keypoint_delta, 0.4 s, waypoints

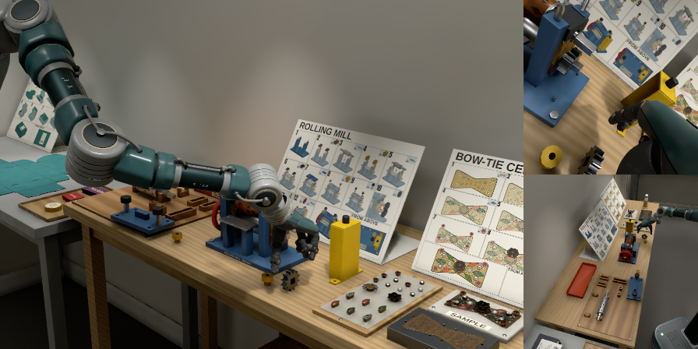R 66 588 1277, 0 100 0, 71 0 71, 92, tips 15 -5 125, 24 102 126, 6 101 125, -10 41 66, -21 39 59. Base. Camera 648, 0 29 96, 100 0 0

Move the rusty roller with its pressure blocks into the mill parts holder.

R495432512525499526473499475t500519500i500481500m500480500r500500498l501500499 B500500500
